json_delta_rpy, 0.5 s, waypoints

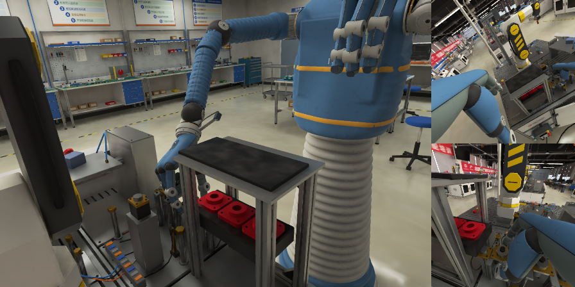R 912 -71 1042, 5 48 -88, 100 1 6, 44, tips 26 27 198, 26 123 200, 11 69 115, -19 66 101. L 688 293 1449, 0 0 -100, -100 0 0, 154, tips 27 17 196, 37 -167 198, 7 -168 200, -22 -169 194. Camera 1330 514 1498, -63 -69 -35, -72 69 -6

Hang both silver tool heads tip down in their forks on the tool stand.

{"right": {"position": {"x": -10.0, "y": -11.2, "z": 85.6}, "rotation": {"roll": 0.0, "pitch": -0.2, "yaw": -0.3}, "grip": 0.29, "thumb": {"thumb_x": -0.1, "thumb_y": -0.4, "thumb_z": 0.0}, "index": {"index_x": -0.2, "index_y": 0.7, "index_z": 0.0}, "middle": {"middle_x": 0.0, "middle_y": 0.6, "middle_z": 4.7}, "ring": {"ring_x": 0.6, "ring_y": -1.6, "ring_z": 5.4}}, "left": {"position": {"x": -0.4, "y": 0.5, "z": 0.2}}}
